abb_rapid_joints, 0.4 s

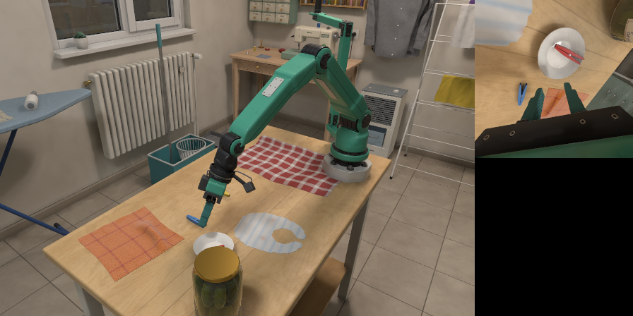R joints -28 42 85 27 42, 556 300 76, 38 21 -90, 18 94 29, 40. Camera 584 1046 673, -14 -87 -48, -99 15 0
MoveAbsJ [-28.3,41.5,85.4,27.1,42.2], vmax, fine, tool0;
g_MoveTo 40.1;

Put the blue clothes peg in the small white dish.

MoveAbsJ [-24.4,48.3,72.6,51.2,65.3], vmax, fine, tool0;
